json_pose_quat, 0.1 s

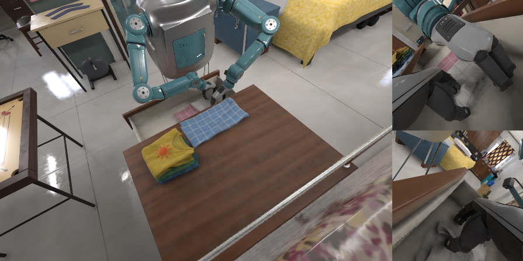R 306 24 604, 0 3 -100, 0 100 3, 45, tips 15 14 124, 21 74 125, 4 75 125. L 401 23 603, 0 0 -100, 0 100 0, 46, tips 15 -16 124, 21 -79 125, 4 -76 125. Base. Camera 1053 -409 1430, -55 21 -81, 51 85 -12
{"right": {"position": [0.306, 0.024, 0.604], "rotation": [0.000, 0.000, -1.000, -0.015], "gripper": 0.045, "thumb": [0.015, 0.014, 0.124], "index": [0.021, 0.074, 0.125], "middle": [0.004, 0.075, 0.125]}, "left": {"position": [0.401, 0.023, 0.603], "rotation": [0.002, -0.001, 1.000, 0.000], "gripper": 0.046, "thumb": [0.015, -0.016, 0.124], "index": [0.021, -0.079, 0.125], "middle": [0.004, -0.076, 0.125]}, "base": [0.000, 0.000, 0.000]}

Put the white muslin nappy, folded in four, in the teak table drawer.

{"right": {"position": [0.306, 0.026, 0.602], "rotation": [0.000, 0.000, -1.000, -0.016], "gripper": 0.052, "thumb": [0.016, 0.010, 0.124], "index": [0.021, 0.076, 0.125], "middle": [0.004, 0.076, 0.125]}, "left": {"position": [0.401, 0.026, 0.603], "rotation": [0.002, -0.001, 1.000, 0.001], "gripper": 0.049, "thumb": [0.015, -0.017, 0.124], "index": [0.021, -0.082, 0.125], "middle": [0.004, -0.080, 0.125]}}
